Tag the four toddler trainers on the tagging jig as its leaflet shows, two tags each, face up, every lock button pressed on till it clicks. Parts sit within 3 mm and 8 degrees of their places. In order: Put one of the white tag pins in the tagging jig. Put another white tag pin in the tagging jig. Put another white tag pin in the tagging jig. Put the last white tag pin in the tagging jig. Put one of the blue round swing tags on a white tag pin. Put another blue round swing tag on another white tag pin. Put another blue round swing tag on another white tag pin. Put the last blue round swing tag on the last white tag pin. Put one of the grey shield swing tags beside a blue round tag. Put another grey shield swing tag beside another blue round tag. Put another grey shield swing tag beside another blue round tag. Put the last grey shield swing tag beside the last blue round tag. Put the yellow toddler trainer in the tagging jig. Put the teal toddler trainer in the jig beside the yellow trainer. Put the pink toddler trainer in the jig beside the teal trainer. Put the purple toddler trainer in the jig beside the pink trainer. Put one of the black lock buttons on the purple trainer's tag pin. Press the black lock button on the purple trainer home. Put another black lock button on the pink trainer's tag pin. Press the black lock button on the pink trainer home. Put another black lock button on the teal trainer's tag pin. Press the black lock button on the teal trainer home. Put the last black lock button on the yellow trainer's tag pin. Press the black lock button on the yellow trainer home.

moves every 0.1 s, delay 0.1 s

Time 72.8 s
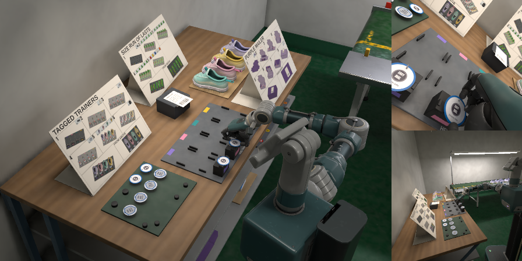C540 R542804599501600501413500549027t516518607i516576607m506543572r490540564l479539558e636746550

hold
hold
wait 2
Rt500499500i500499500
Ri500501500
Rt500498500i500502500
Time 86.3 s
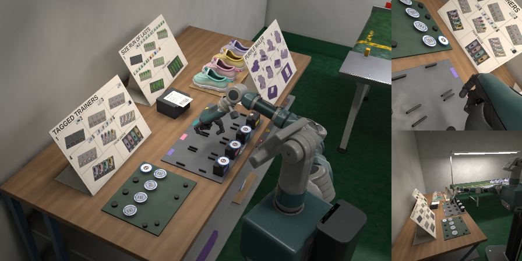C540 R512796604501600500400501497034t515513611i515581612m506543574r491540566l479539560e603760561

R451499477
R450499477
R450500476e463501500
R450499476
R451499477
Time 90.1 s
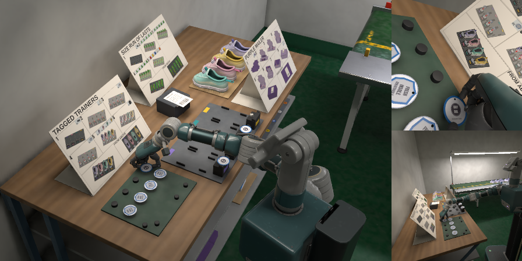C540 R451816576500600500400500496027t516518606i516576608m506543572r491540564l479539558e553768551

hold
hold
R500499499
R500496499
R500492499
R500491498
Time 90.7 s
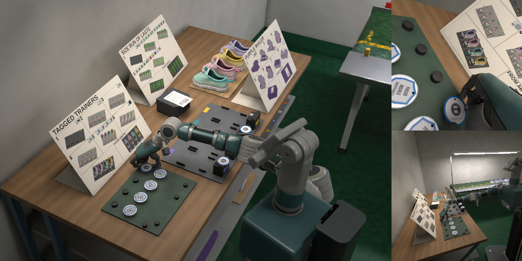C540 R451816576500600500400500496027t516518606i516576608m506543572r491540564l479539558e553768552

hold
hold
hold
R502481500501503500500
R504464501501507500500
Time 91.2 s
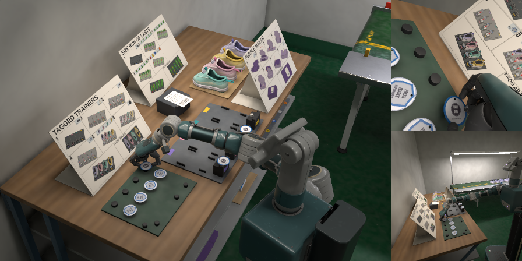C540 R451814576500600500400500496027t516518606i516576608m506543572r491540564l479539558e553767552

R515456507500512501500
R528463515500514500500
R541477523500513500500
R547490526500512500500e540496513
R549499528499511500500e543498510
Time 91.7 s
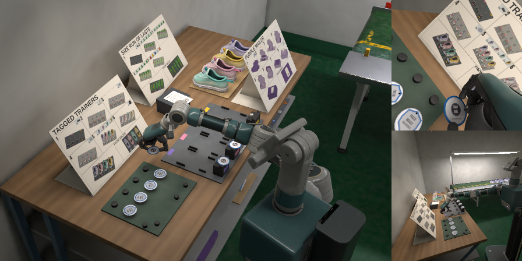C540 R462796582500600501401500515027t516518606i516576608m506543572r491540564l479539558e564762558

R549499528500511500500
R549500527500511500500
R549499527500511499500
R549499528500511499500
R549499528500511500500
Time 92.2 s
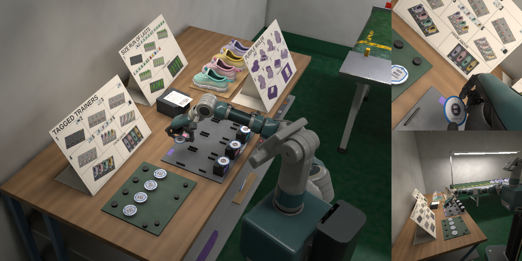C540 R488796598500600500406500535027t516518606i516576608m506543572r491540564l479539558e587761562

R549500528500511500500
R550500528500511499500
R549499528500511499500e531490496
R549498528500511500500
R549499528500511500500
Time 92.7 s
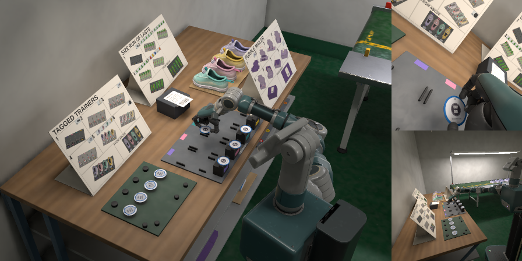C540 R514796614500600500416500554027t516518606i516576608m506543572r491540564l479539558e605758561

R549500528500511500500
R549499528500511500500
R549499528501511500500
R549499528501511499500
R550499528500511499500
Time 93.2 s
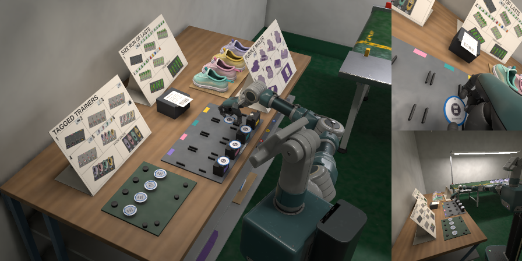C540 R539796630500600500428500569027t516518606i516576608m506543572r491540564l479539558e618754558

R549499528500511500500
R547501526500510500500
R538507521501509500500
R527511515501507500500
R514509507
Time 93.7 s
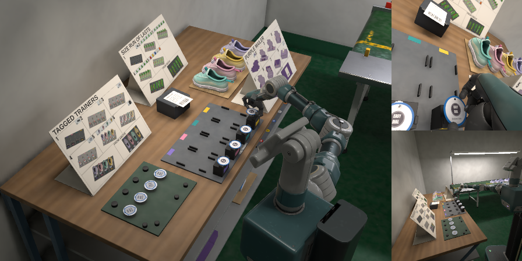C540 R564798645500600500442500582027t516518606i516576608m506543572r491540564l479539558e624752556

hold
hold
R500499498500501500500
hold
hold
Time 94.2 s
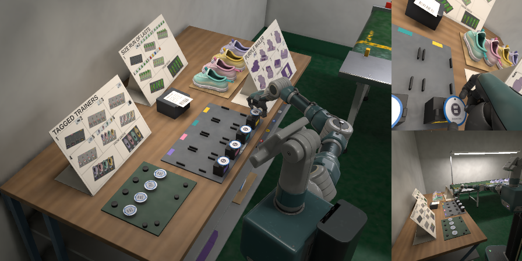C540 R567800647500600500445500584027t516518606i516576608m506543572r491540564l479539558e624753556

R500501498
R500504499
R500505500
R500505500
R500503499
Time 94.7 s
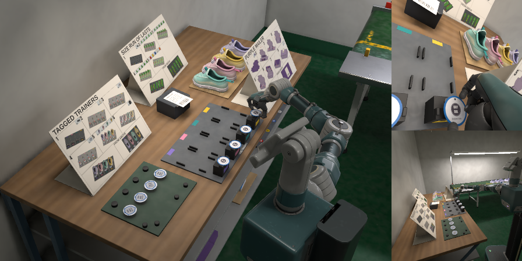C540 R567802647500600500445500584027t516518606i516576608m506543572r491540564l479539558e623753556

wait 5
R500498498
hold
hold
hold
R499502498504500495500
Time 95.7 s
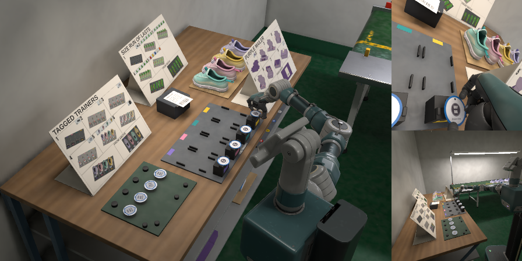C540 R567803647500600500445500584026t516518606i516576608m506543572r491540564l479539558e623753556

R499506498508500492500e502499500
R499505498506500494500e502499499
Re499499501
hold
hold
